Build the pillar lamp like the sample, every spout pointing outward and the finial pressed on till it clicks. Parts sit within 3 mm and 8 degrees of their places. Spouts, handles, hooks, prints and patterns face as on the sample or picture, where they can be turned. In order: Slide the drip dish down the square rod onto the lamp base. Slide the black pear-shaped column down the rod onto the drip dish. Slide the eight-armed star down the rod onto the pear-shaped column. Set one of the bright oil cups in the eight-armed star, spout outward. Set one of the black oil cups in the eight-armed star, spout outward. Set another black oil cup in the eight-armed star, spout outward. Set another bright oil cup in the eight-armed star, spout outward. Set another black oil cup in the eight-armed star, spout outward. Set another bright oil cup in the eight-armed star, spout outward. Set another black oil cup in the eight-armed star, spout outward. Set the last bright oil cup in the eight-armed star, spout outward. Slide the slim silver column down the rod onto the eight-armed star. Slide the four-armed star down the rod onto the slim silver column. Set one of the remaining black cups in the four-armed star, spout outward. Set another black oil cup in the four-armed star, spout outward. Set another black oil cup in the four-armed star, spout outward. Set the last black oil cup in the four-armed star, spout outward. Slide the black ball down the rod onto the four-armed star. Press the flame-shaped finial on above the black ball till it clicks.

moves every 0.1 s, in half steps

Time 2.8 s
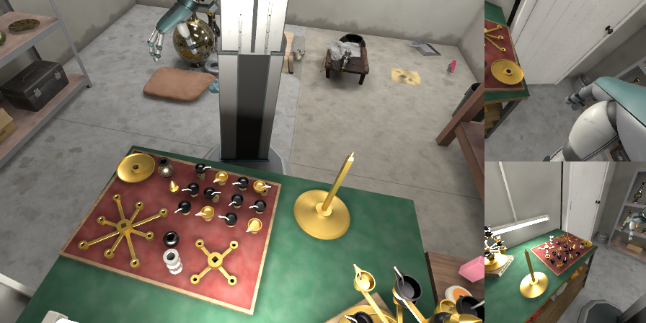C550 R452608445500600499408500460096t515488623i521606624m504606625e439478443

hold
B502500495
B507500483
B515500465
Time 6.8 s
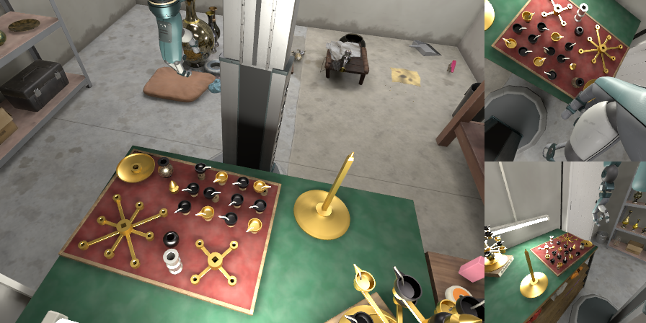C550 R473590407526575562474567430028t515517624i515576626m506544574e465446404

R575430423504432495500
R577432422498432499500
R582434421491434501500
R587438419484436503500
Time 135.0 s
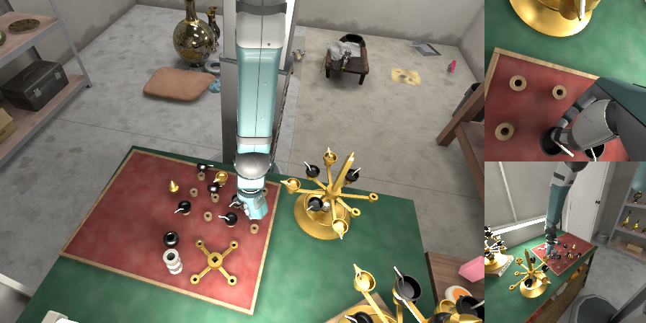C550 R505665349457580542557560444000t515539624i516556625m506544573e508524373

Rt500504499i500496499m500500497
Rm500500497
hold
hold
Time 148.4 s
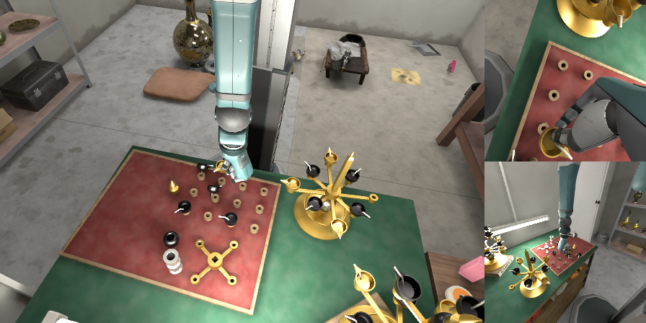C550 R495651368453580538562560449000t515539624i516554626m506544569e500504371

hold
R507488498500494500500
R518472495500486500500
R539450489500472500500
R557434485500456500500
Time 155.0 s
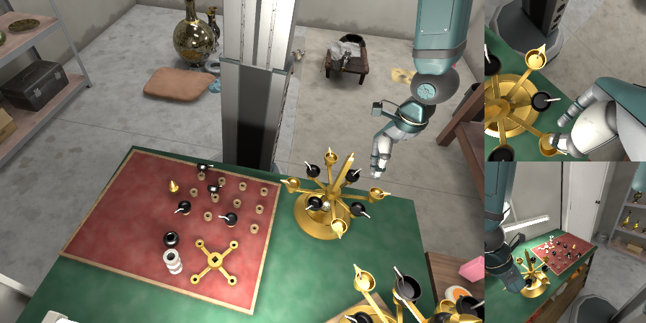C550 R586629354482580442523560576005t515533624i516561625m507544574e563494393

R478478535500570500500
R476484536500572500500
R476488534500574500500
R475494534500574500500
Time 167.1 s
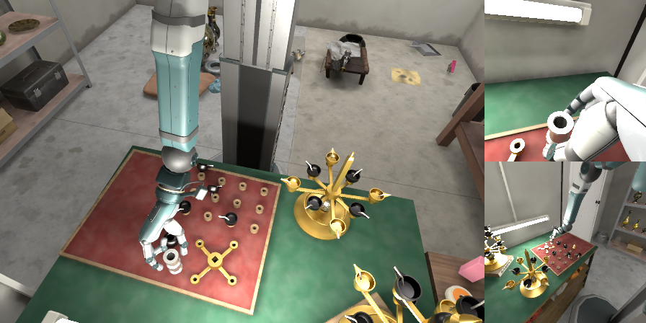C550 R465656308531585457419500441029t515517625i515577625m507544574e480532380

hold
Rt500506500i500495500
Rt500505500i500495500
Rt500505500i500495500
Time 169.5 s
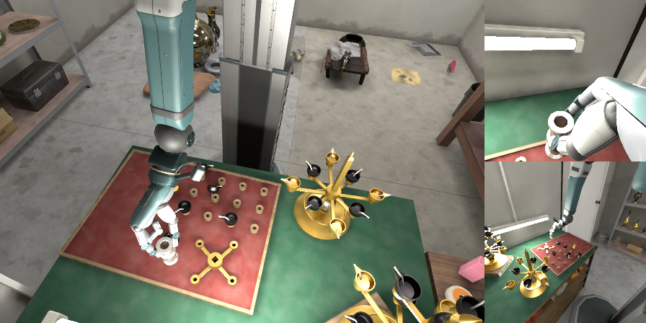C550 R464640308531585457419500441010t515529624i515565625m507544563e478514376

R502498501
hold
R504494501
R511482504500498500500
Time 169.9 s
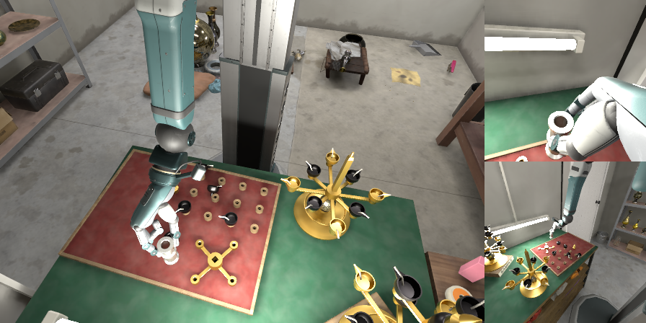C550 R465640308532585457419500441011t515529624i515565625m507545563e478513376

R531466508500494500500
R555450511500490500500
R578440519500486500500
R595432524500484500500
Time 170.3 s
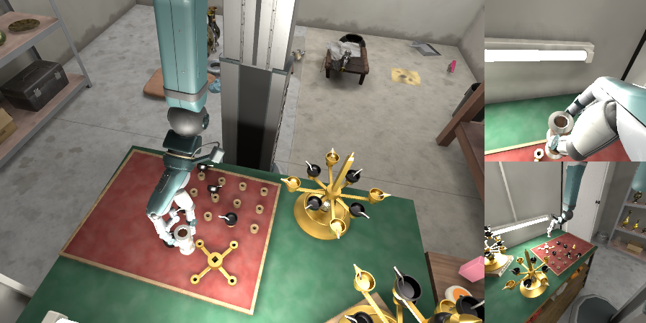C550 R477629311534585460424500435011t515529624i515565625m507545563e483503373

R607428528500482500500
R612428531500480500500
R614432532500478500500t503512497
R615434535501478498500
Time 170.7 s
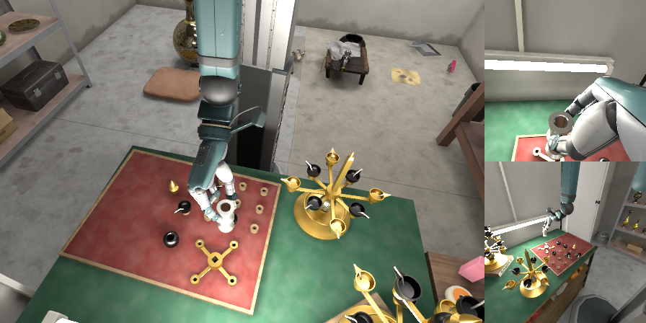C550 R498615318539585465434499425011t515529624i515565625m507545563e494487372

R614434536501478498500
R613436540501476498500
R614438543500476500500
R616442545500474500500
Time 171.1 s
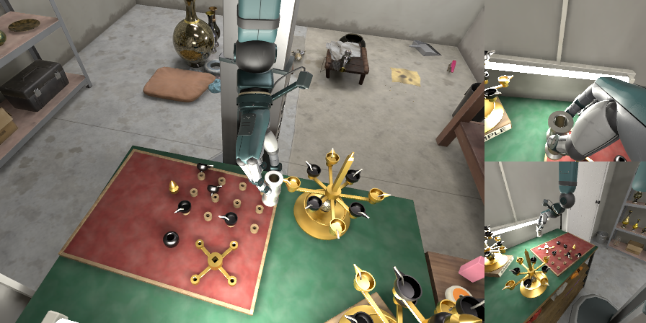C550 R518604325544585471445500416011t516529624i515565625m507545563e508474375

R615444547500474500500
R614444549501474498500
R615446554501472498500
R615450555501472498500
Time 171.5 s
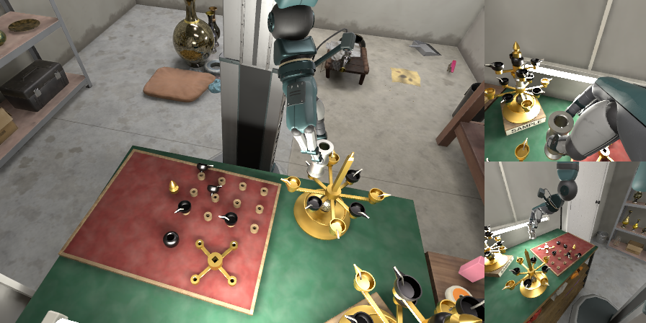C550 R543592337549585481464500407011t516529624i515565625m507545563e521462381

R608458556500472500500
R601468551500474500500
R579486542501480498500
R548506526501488498500
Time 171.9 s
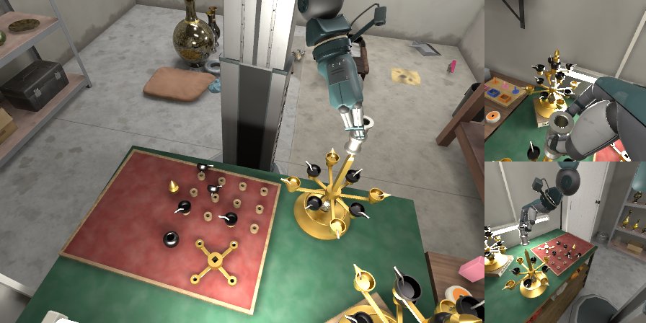C550 R560587347551585489479500402011t516529624i515565625m507545563e532456388

R523512514
R509508505
hold
hold
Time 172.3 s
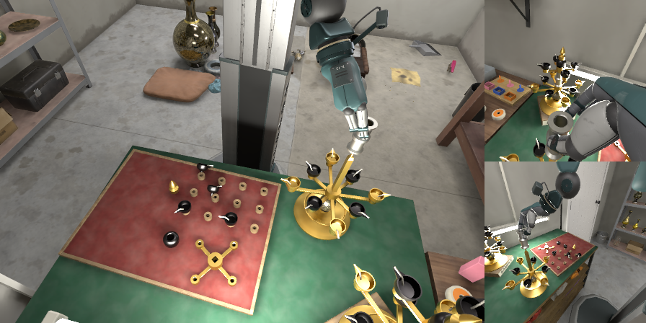C550 R562589348552585489480500402011t516529624i515565625m507545563e535458388

hold
R500506500
R501514498
R500518500
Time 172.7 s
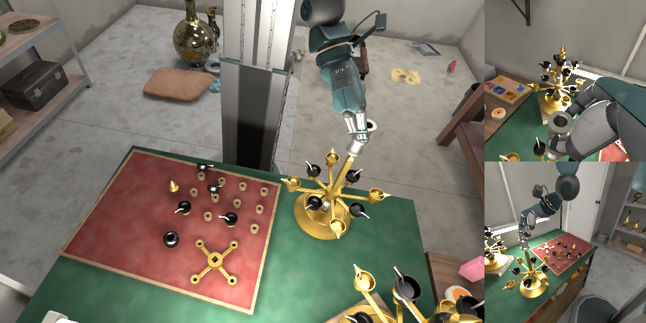C550 R562591347552585489480500402011t516529624i515565625m507545563e535459387

R500518500
R500516500
R498516499
R497518501
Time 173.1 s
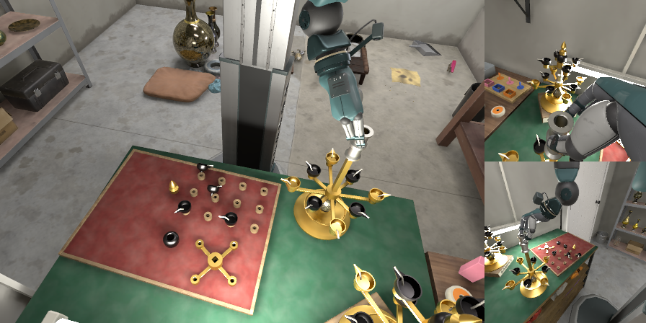C550 R562594347552585489480500402011t516529624i515565625m507545563e536463386

R500518500
R500518500
R499516502
R497508501
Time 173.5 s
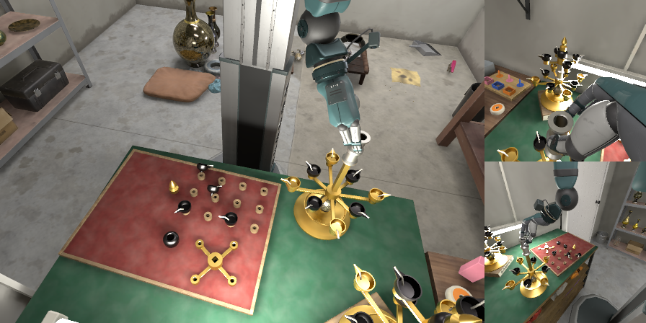C550 R562598347552585489480500402011t516529624i515565625m507545563e537467384

hold
hold
R500498500
R500500500
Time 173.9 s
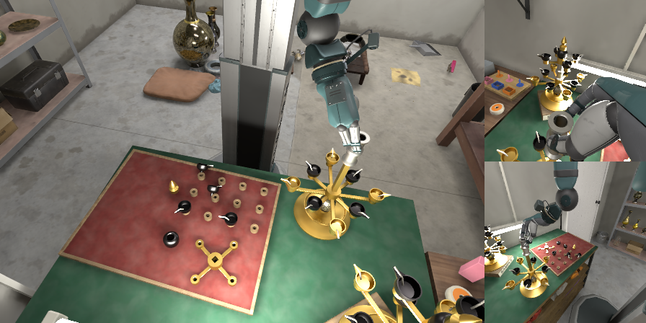C550 R562598347552585489480500402011t516529624i515565625m507545563e537467384

R500514500
R500530500t501511497
R500552500
R499570502
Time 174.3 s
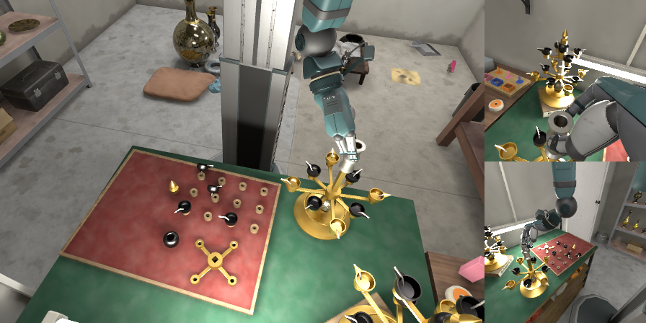C550 R562604347552585489480500402011t516529624i515565625m507545563e538473382

R499580502
R497578501
R497570501
R498558499
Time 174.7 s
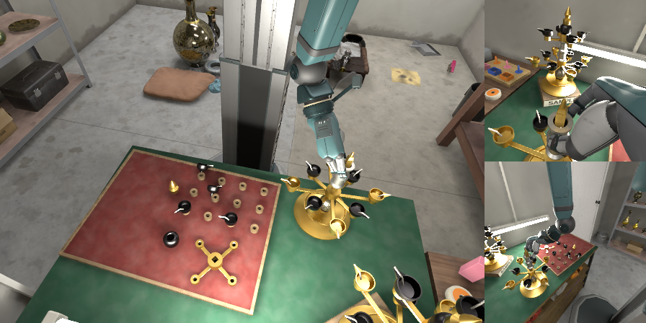C550 R562622347552585489480500402011t516529624i515565625m507545563e539489378

R498542499
R498528499
R497514501
hold
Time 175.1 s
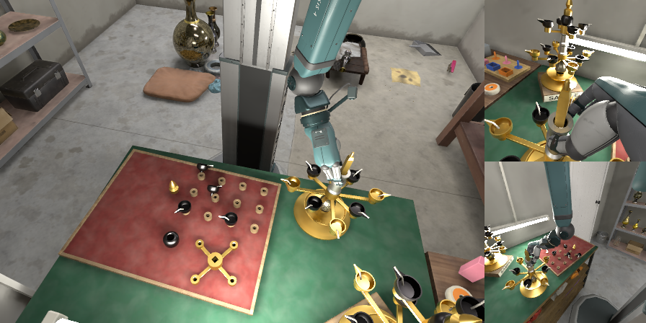C550 R562627347552585489480500402011t516529624i515564625m507545563e539496378

hold
Rt501509498i501491498
R500500500t500503499i500497499
Rt500499500i500501500
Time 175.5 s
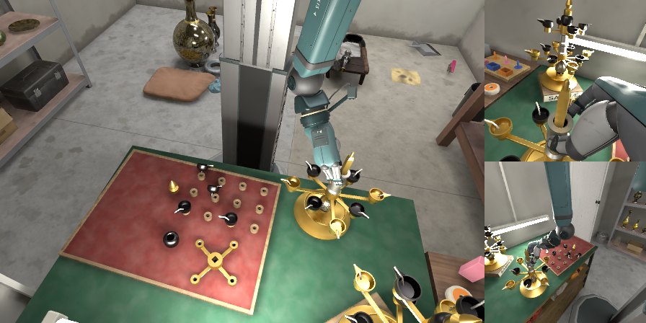C550 R562627347552585489480500402012t515528624i515565625m507545563e539496378

Rt500497500i500503500
Rt500495500i500505500
Rt500488500i500512500m500499505
Rt500490500i500510500m500498507
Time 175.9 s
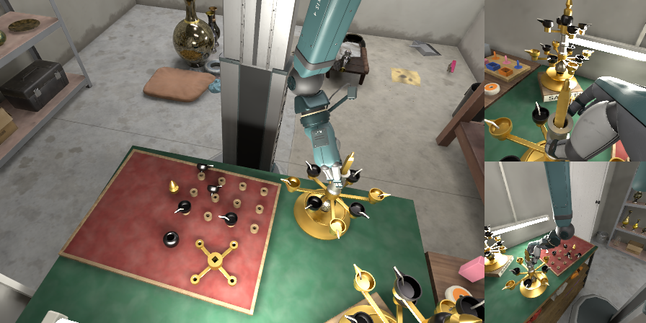C550 R562627347552585489480500402024t515520624i515573625m507544566e539496378

Rm499498508
Rt500498500m499500506
hold
R497498501m500501502
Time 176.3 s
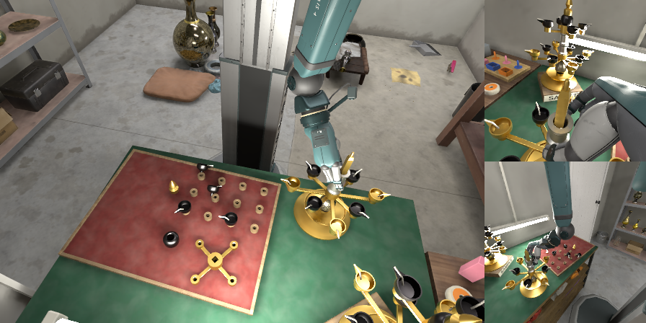C550 R562627347552585489480500402029t515516624i515577625m506543573e539496378

R487498502500502500500m500500502
R473494506500506500500
R450482511500510500500
R434472515499510504500
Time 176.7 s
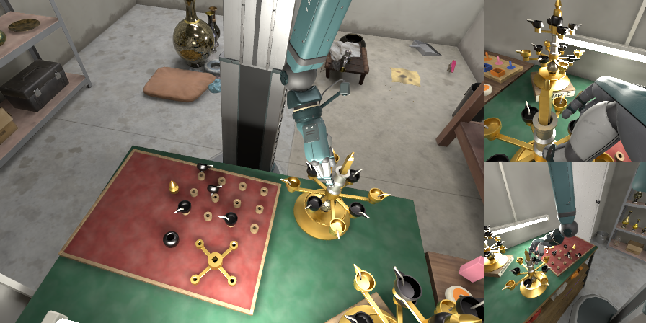C550 R555625349551585487475500403029t515516624i515577625m506543574e536495377

R445476520498494518500
R469486524499472535500
R488500524500456546500
R495512523499448550500
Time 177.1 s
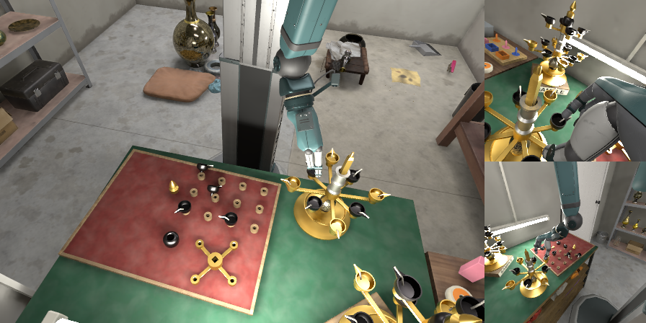C550 R548623353534594493492496400029t515516624i515578625m506543574e533488376

R497522524499442550500
R497526524499442548500
R498528520501444544500
R499528516500450538500
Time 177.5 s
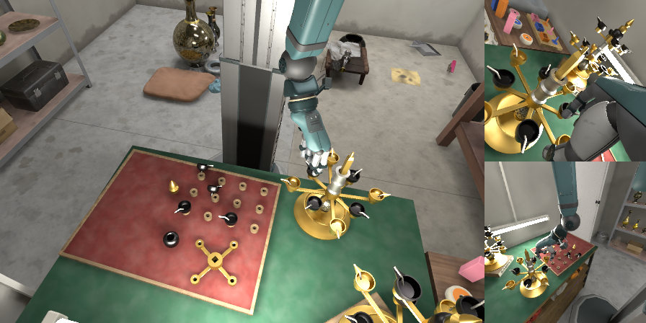C550 R546629358499600500537500407029t515516624i515578625m506543574e535488377

R498526512500464525500
R498520508500480515500
R499512504500490506500
hold
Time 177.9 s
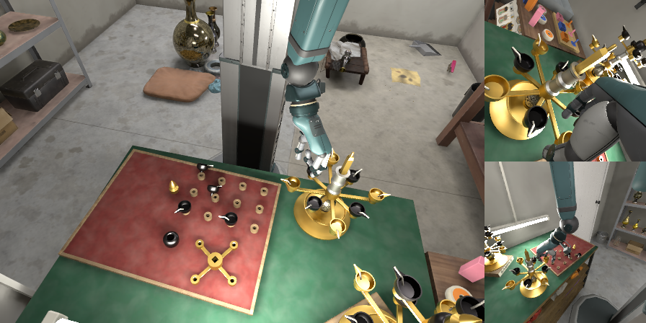C550 R545632360489599499549504413029t515516624i515578625m506543574e536491377

hold
hold
R500510500
R500524500
R500534500
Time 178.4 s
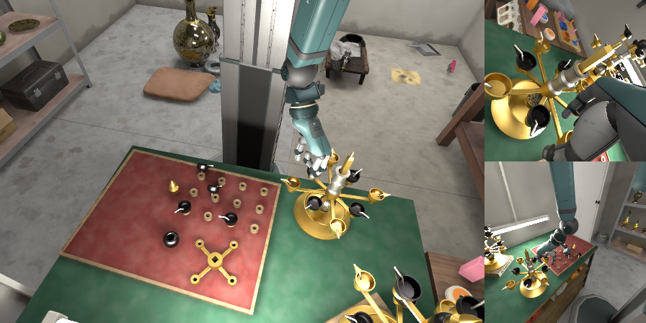C550 R545635360489599499549504413029t515516624i515578625m506543574e536493377

R503538499
R502540501
R500540500
R499528497
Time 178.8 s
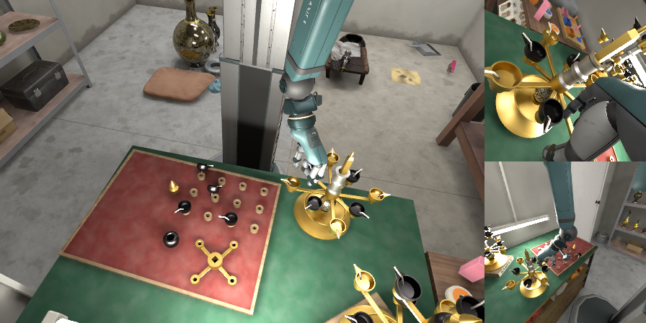C550 R546643360489599499549504413029t515516624i515578625m506543574e537501376

R499516496
R499506496
hold
R499500496
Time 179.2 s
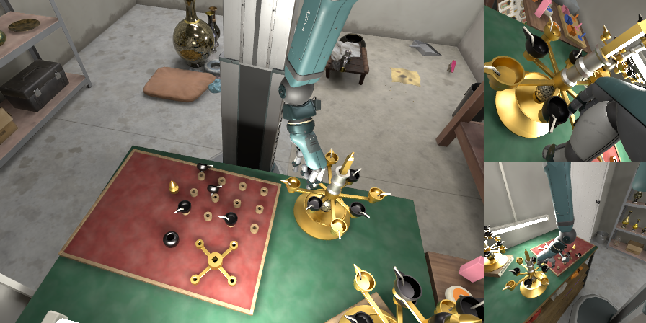C550 R546645359489599499549504413029t515516624i515577625m506543574e536503376

hold
hold
hold
hold
R499494504t500498500i500503500
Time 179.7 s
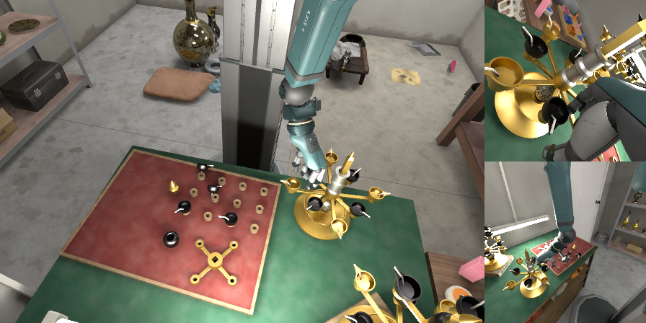C550 R546645359489599499549504413029t515516624i515577625m506543574e536503376

R500486506i500504500
R500470506
R499452504i500501500
R496438499501504498500i500499500
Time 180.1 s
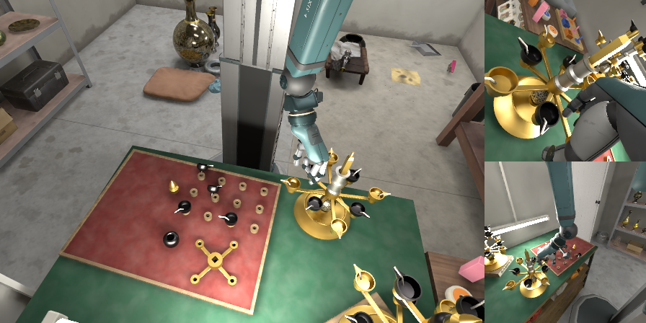C550 R545638360489599499549504413032t515514624i515580625m506543574e537497376

R487436488499512496500i500499500
R458444461499534485500
R426458436498558474500
R405474423496572467500
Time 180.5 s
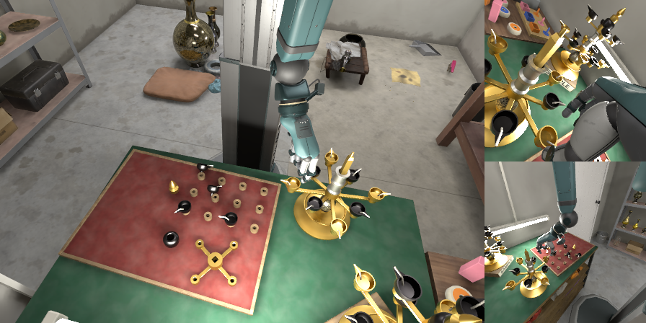C550 R536627351502600499522498403032t515514624i515579625m506543574e528487375

R397488421493574464500
R395512422491572463500
R391536426489570463500
R390554429486566464500
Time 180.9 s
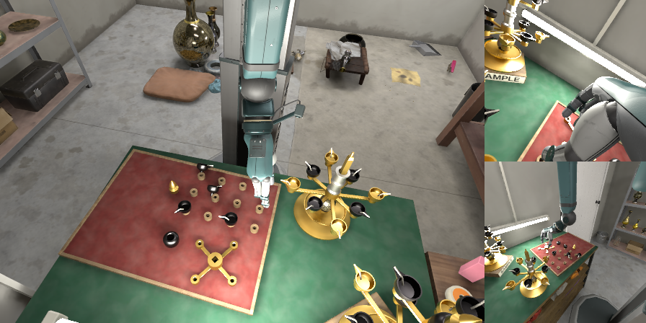C550 R517630335525596486471493404032t515514624i515579625m506543574e511493371

R389562433486562466500
R390566438484558465500
R394568443483556467500
R402570452483548469500
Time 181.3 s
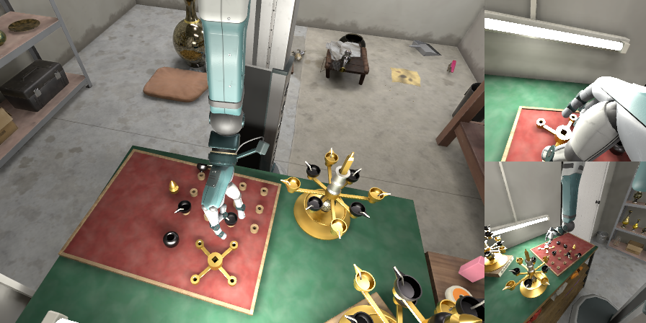C550 R499641322536587466438495422032t515514624i515579625m506543574e496511371

R416564461485540474500
R437550474489528482500
R457534484493518489500
R477518495495510494500
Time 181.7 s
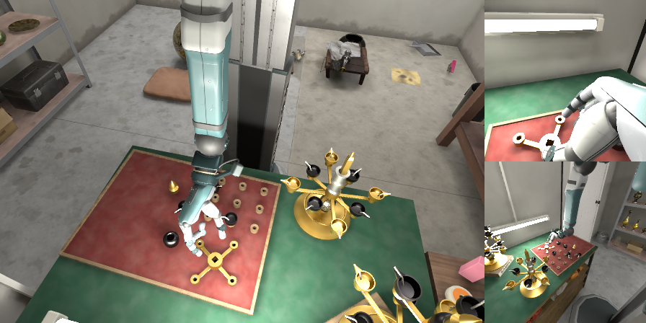C550 R486652315539578451422500438032t515514624i515579625m506543574e489525375

hold
hold
hold
R504508495500498500500
R508518488
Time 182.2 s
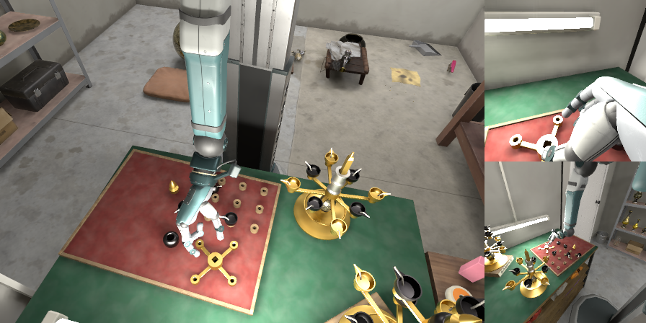C550 R485652315539577450421500438032t515514624i515579625m506543574e489527376

R514534481500496500500
R517542480499494502500
R513546485
R507540492500498500500
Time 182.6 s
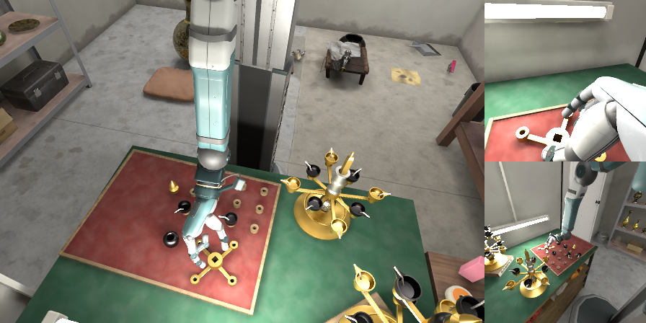C550 R488660311540578451423500436032t515514624i515579625m506543574e492537379

R501532498
R497524501
R497514501
hold
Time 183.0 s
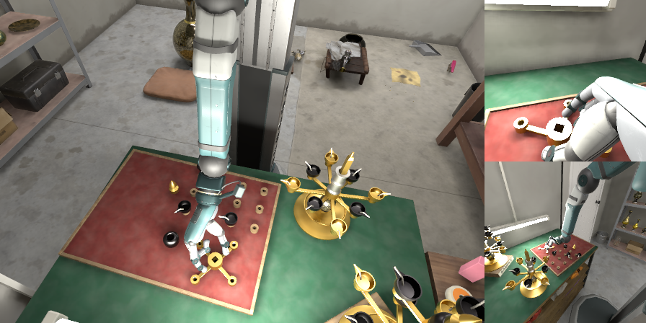C550 R489666311541578452423500436032t515514624i515579625m506543574e492543383

hold
R500500500
Rt500505500i500495500
hold
Rt500505500i500495500
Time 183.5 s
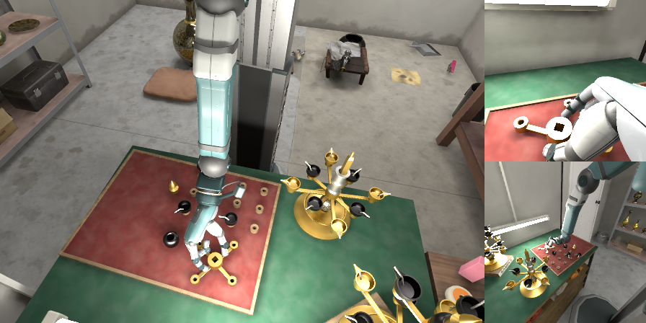C550 R489666311541577452423500436026t515518624i515575625m506543574e492543383

Rt500504500i500495500
Rt500504500i500495500
Rt500504500i500495500
Rt500504500i500495500
Rt500504500i499500500
Rt500505499i500495499m500500499
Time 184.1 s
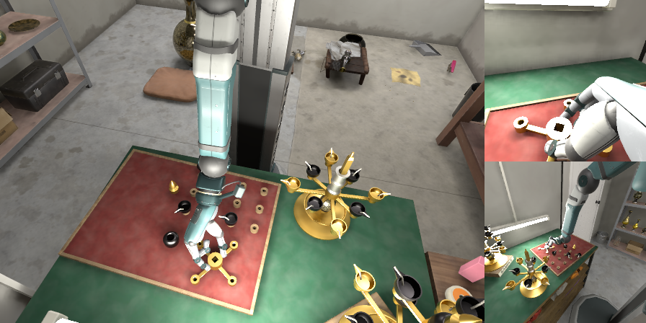C550 R489666311541577452423500436019t515523625i515571626m506543574e492543383

Rt500510497i501489497m500500497
R500500500502500501500t501515496i502484496
R501496498507496504500m500500497
R501494498510490509500t501515497i502484496m500500497
R501496496513486512500m500500497
